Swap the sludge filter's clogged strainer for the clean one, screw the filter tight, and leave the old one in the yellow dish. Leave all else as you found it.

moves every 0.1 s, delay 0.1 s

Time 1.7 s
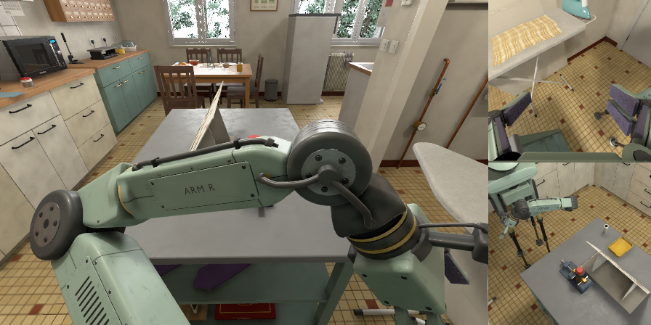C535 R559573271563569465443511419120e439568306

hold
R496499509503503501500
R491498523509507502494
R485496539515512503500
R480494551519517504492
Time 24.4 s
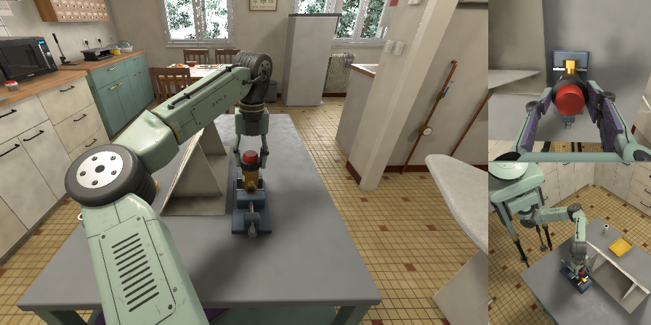C535 R506587380500600500599500511057e452555313

R500500500500445500500e501488495
R500500500500446500500
R500500500500445500500e501488494
R500500500500446500500
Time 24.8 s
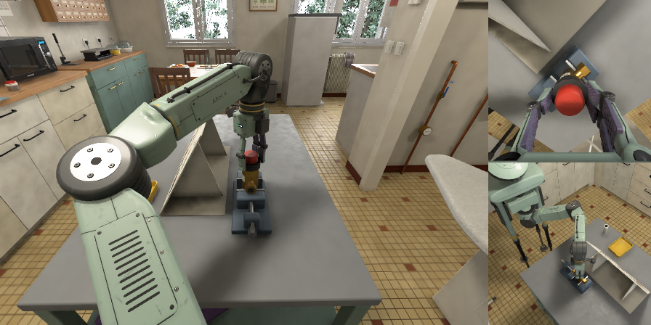C535 R506587380500600500554500584057e453549311

R500500500501446500500e502487494
R500500500501447500500
R500500500500447500500e500499499
R500500500501447500500
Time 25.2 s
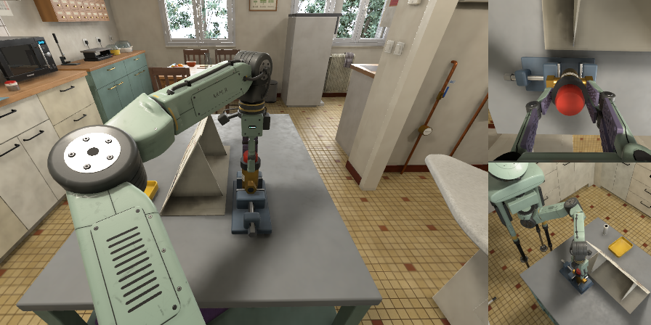C535 R506587380500600500481500598057e454546309

R500500500501445500500e498502500
R500500500500446500500
R500500500500446500500
R500500500501446500500e499501500
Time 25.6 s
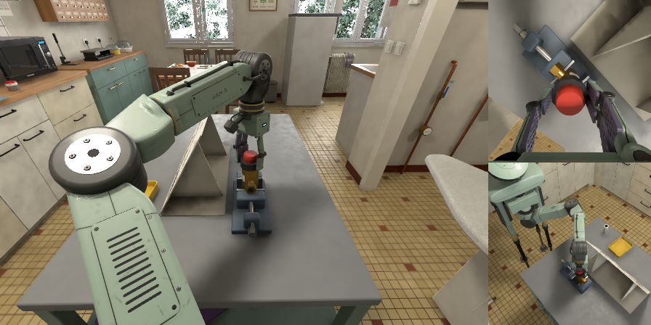C535 R506587380500600500417500556057e454545309

R500500500500446500500
R500500500500446500500
R500500500500445500500e500501500
R500500500500446500500
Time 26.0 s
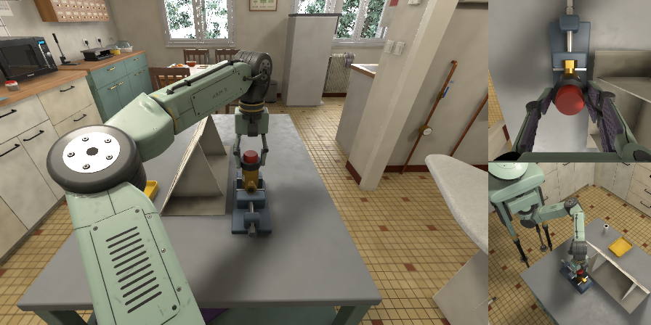C535 R506587380500600500402500481057e453545309

R500500500500447500500e499502501
R500500500500445500500
R500500500500446500500
R500500500500447500500e500502501
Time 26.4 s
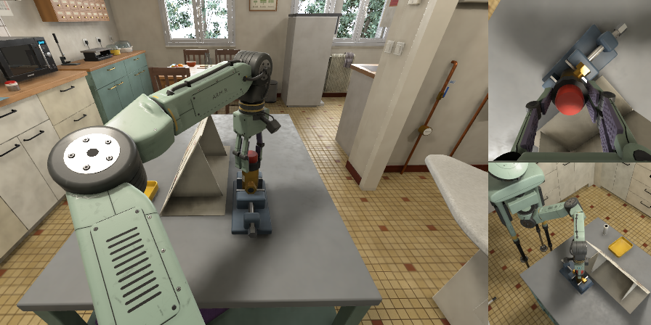C535 R506587380500600500443500417057e454545309

R500500500500446500500
R500500500500446500500e500501500
R500500500500446500500e499502500
R500500500500446500500
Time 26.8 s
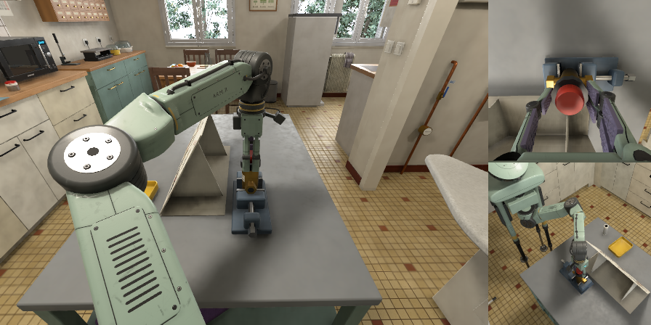C535 R506587380500600500517500401057e454546309

R500500500500457500500
R500500500500478500500
hold
hold
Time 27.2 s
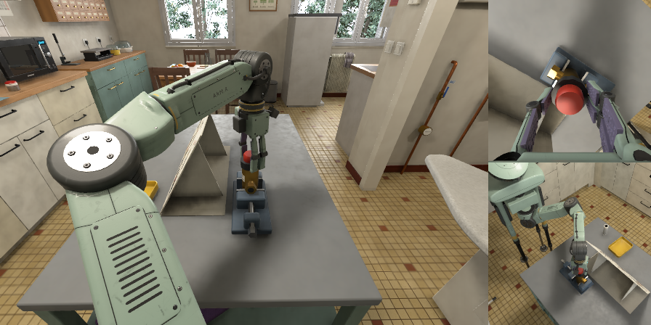C535 R506587380500600500553500415057e454545309

R500500500500500500511
hold
hold
hold
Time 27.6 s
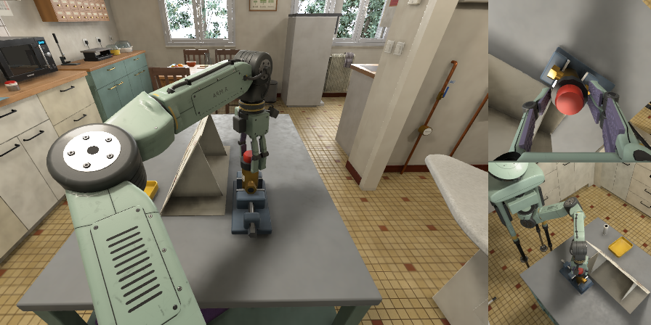C535 R506587380500600500553500415068e454545309

R500500500500504500500
R500500500500522500500
R500500500500541500500e498508503
R500500500500552500500
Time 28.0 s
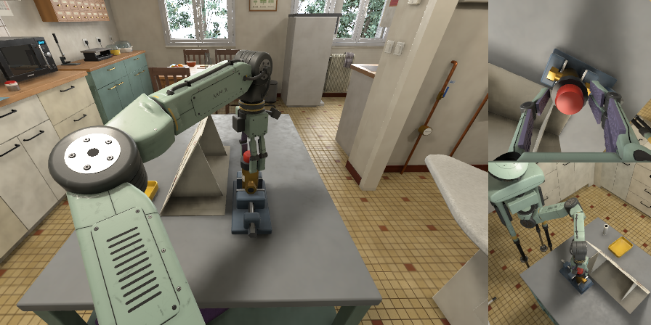C535 R506587380500600500535500406068e454546309

R500500500500553500500e498510504
R500500500500554500500
R500500500500554500500e499510504
R500500500500554500500
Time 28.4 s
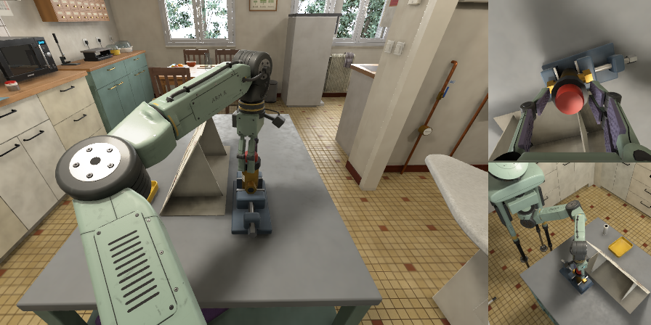C535 R506587380500600500451500413068e453551311

R500501500500554500500e500510505
R500500500500554500500
R500500500500554501500e500508504
R501500500500553501500
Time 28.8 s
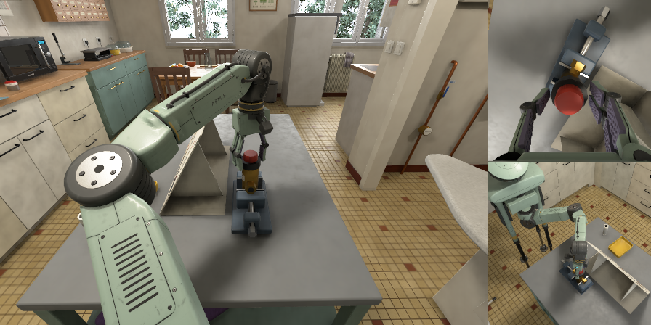C535 R506586380500600500407500463068e452554313

R501501500500555500500e500497499
R500501500500554500500e499496497
R499499500500553500500
R500500500500554500500e500505502
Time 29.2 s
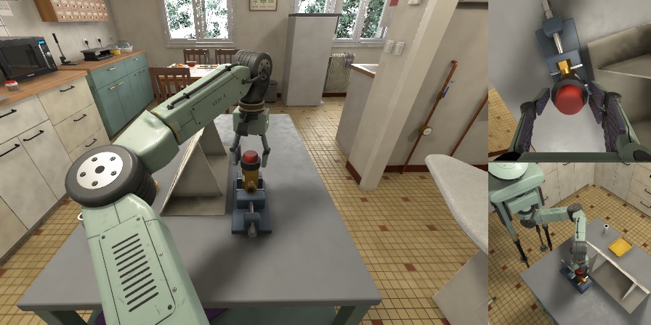C535 R506587380500600500408500539068e452555313

R501500500500555500500e501493498
R500499499500553501500
R500499500500554501500e500504501
R500501501500555500500e500500500
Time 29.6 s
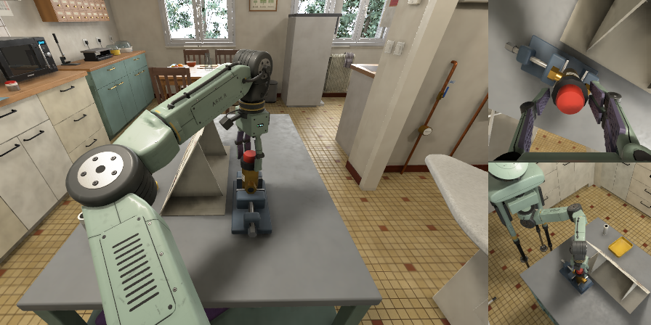C535 R506587380500600500471500596068e453556314

R500501500500554500500e499495497
R500499499500553500500
R500500500500554500500e500505502
R500501501500554500500e500496498
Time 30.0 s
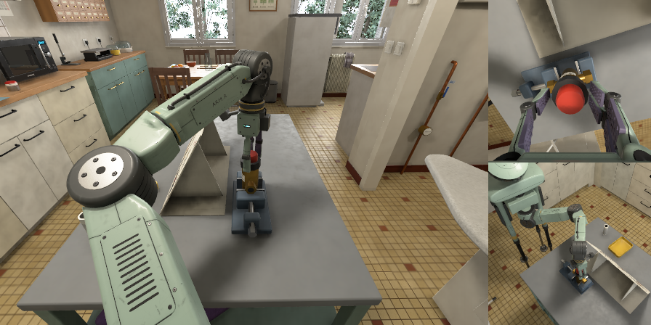C535 R506587380500600500547500588068e453556314

R500500500500554500500e500494497
R500499500500553500500
R500500500500553500500e500507503
R500501500500554500500e499497498
